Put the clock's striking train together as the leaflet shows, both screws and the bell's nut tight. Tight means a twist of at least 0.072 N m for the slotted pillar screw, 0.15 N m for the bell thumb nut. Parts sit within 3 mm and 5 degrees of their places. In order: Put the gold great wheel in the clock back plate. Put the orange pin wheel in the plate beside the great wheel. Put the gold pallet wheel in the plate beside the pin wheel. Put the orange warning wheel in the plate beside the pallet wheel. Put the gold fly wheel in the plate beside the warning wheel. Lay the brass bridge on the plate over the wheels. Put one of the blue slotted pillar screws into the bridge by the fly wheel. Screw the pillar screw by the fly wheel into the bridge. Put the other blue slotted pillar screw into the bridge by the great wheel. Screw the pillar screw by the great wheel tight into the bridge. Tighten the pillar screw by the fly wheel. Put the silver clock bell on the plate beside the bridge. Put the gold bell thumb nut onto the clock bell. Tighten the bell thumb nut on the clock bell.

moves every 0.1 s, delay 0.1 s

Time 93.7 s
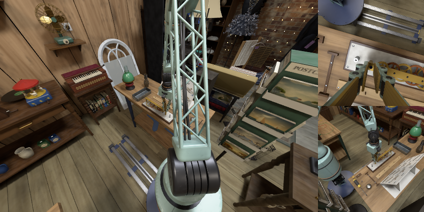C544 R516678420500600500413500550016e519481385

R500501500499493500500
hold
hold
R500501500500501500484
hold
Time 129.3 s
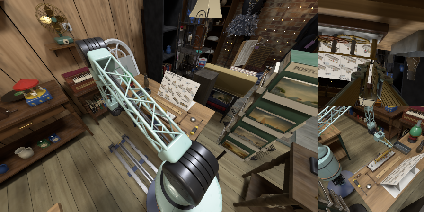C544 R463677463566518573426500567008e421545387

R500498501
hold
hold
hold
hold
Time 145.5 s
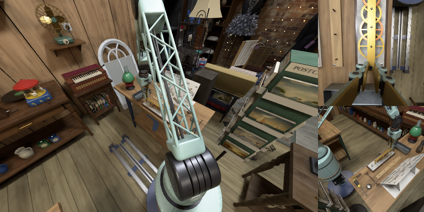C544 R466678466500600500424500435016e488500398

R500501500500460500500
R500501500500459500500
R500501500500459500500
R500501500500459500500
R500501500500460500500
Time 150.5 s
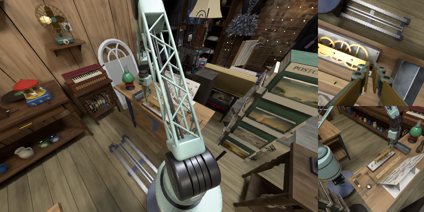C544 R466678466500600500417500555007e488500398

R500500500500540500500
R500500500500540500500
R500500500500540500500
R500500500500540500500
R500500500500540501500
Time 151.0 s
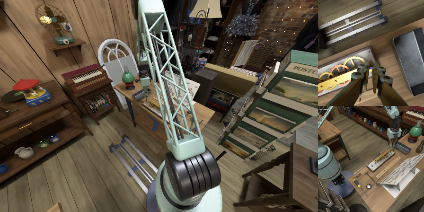C544 R466678466500600500477500597007e487500398

R500500500500540500500
R500500500500540500500
R500500500500541500500
R500500500500540500500
R500501500500540500500
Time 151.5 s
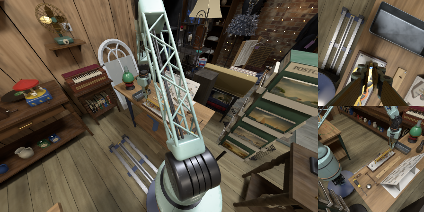C544 R466678466500600500550500586007e488500398

R500501500500540500500
R500501500500540500500
R500501500500540500500
R500501500500540500500
R500501500500541500500
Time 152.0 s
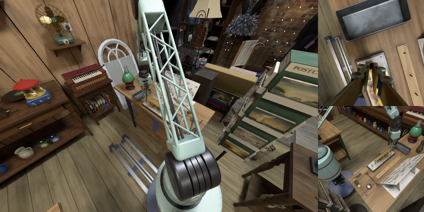C544 R466678466500600500596500529007e488500398

R500501500500540500500
R500501500500540500500
R500501500500540500500
R500501500500540500500
R500501500500540500500
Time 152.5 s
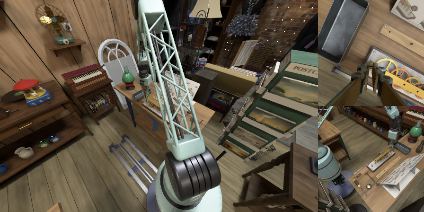C544 R466678466500600500589500455007e488500398

R500501500500540500500
R500501500500540500500
R500501500500540500500
R500501500500540500500
R500501500500540500500
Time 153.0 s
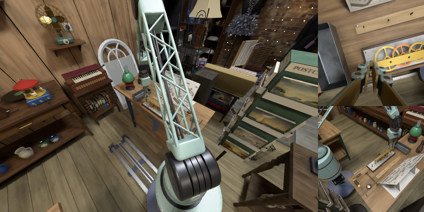C544 R466678466500600500535500406007e488500398

R500501500500540500500
R500501500500541500500
R500501500500541500500
R500501500500540500500
R500501500500540500500
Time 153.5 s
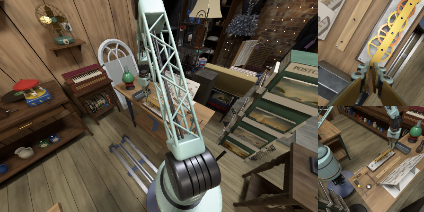C544 R466678466500600500461500408007e488500398

R500501500500539500500
R500501500500527500500
hold
hold
hold
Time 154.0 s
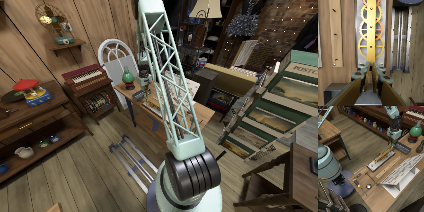C544 R466678466500600500423500436007e488500398

R500501500500500500510
R500501500500500500508
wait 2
R500501500500493500500
R500501500500478500500
R500501500500464500500
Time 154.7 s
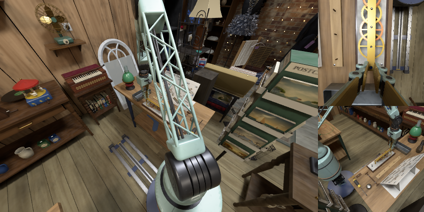C544 R466678466500600500425500433016e488500398

R500501500500459500500
R500501500500459500500
R500501500500460500500
R500501500500460500500
R500501500500460500500
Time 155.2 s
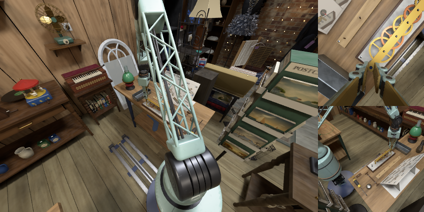C544 R466678466500600500487500401016e488500398

R500501500500460500500
R500501500500460500500
R500501500500460500500
R500501500500460500500
R500501500500459500500
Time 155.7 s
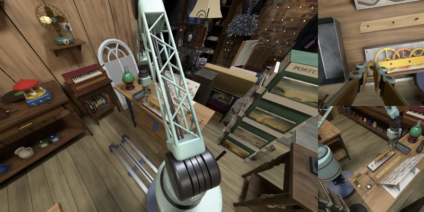C544 R466678466500600500558500419016e488500398

R500501501500459500500
R500501501500460500500
R500501500500461500500
R500501500500460500500
R500501500500460500500
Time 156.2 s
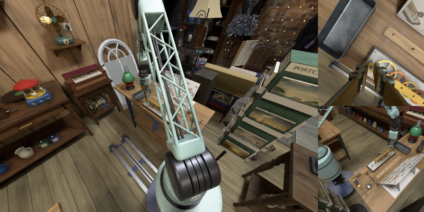C544 R466678466500600500598500481016e488500398

R500501500500460500500
R500501499500460500500
R500501500500460500500
R500501500500460500500
R500501500500460500500
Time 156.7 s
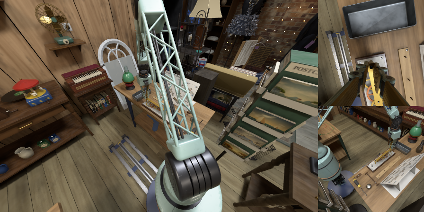C544 R466678466500600500584500554016e488500398

R500501500500460500500
R500501500500460500500
R500501500500460500500
R500501500500460500500
R500501500500460500500
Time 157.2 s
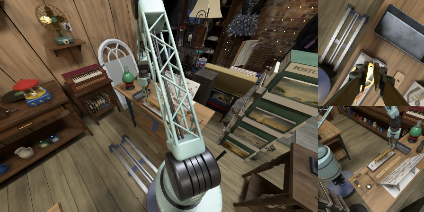C544 R466678466500600500525500597016e488500398

R500501500500460500500
R500501500500460500500
R500501500500460500500
R500501500500460500500
R500501500500460500500
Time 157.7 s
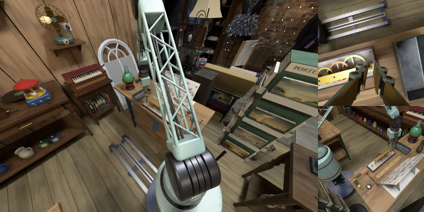C544 R466678466500600500452500588016e488500398

R500501501500459500500
R500501501500460500500
R500501500500460500500
R500501500501462500500
R500501500501475500500
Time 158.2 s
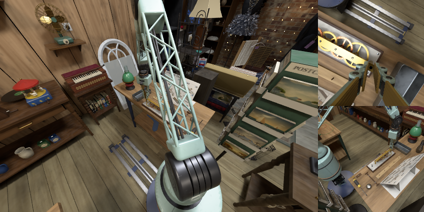C544 R466678466500600500405501531016e487500398

R500501500500490500500
hold
hold
R501501500500501500485
hold
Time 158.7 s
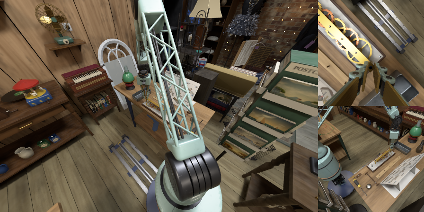C544 R466678466500600500400500508016e487500398

hold
hold
R500501500500502500500
R500501500500516500500
R500501500500531500500
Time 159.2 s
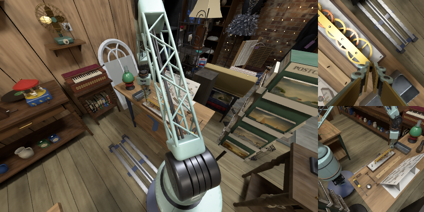C544 R466678466500600500400500509007e487500398

R500501500500539500500
R500501500500541500500
R500501500500540500500
R500501500500540500500
R500501500501541500500
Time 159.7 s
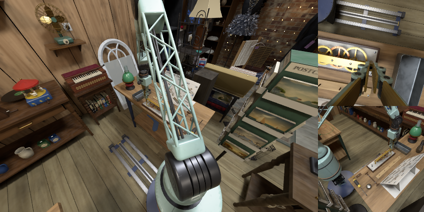C544 R466678466500600500428500569007e488500398

R500500500501541500500
R500500500500540500500
R500500500499540501500
R500500500500540500500
R500500500500540500500
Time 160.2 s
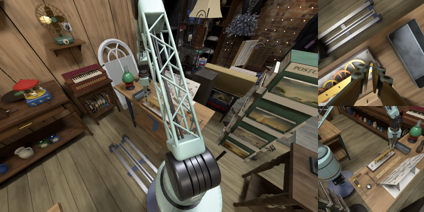C544 R466678466500600500495500600007e488500398

R500500500500540500500
R500500500500540500500
R500500500500540500500
R500501500500540500500
R500501500500540501500
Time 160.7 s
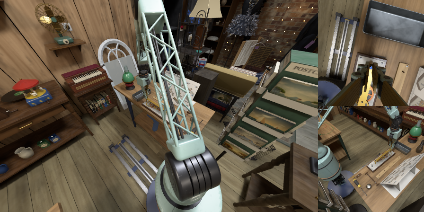C544 R466678466501600500565500576007e488500398

R500501500500540500500
R500501499500540500500
R500501499500540500500
R500501499500540500500
R500501499500540500500
